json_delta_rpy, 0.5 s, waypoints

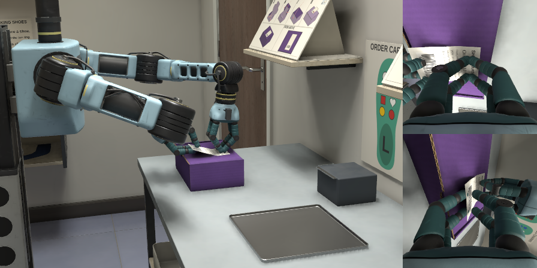R 437 -18 906, 80 -1 -60, 60 0 80, 6, tips 19 -10 131, 19 11 131, -19 11 131, -19 -10 130. L 525 -19 894, -11 0 -99, 99 0 -11, 0, tips 19 4 129, 19 -5 131, -19 -6 131, -19 3 129. Base. Camera 120 -1535 1326, 22 95 -24, 97 -23 -3

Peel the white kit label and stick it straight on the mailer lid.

{"right": {"position": {"x": 1.5, "y": 0.1, "z": 1.3}, "rotation": {"roll": 0.3, "pitch": 5.4, "yaw": 0.0}, "grip": 0.14, "thumb": {"thumb_x": 0.0, "thumb_y": -7.4, "thumb_z": -0.9}, "index": {"index_x": 0.0, "index_y": 1.2, "index_z": -1.0}, "middle": {"middle_x": 0.0, "middle_y": 1.2, "middle_z": -1.0}, "ring": {"ring_x": 0.0, "ring_y": -6.3, "ring_z": 0.0}}, "left": {"position": {"x": 0.3, "y": 0.3, "z": -6.7}, "rotation": {"roll": 0.0, "pitch": 0.1, "yaw": -0.1}, "thumb": {"thumb_x": 0.0, "thumb_y": -21.9, "thumb_z": -14.0}, "index": {"index_x": 0.0, "index_y": 36.3, "index_z": -27.7}, "middle": {"middle_x": 0.0, "middle_y": 36.2, "middle_z": -28.1}, "ring": {"ring_x": 0.0, "ring_y": -33.0, "ring_z": -25.3}}, "base": {"forward": 0.1, "left": 0.0, "turn_left": 0.0}}
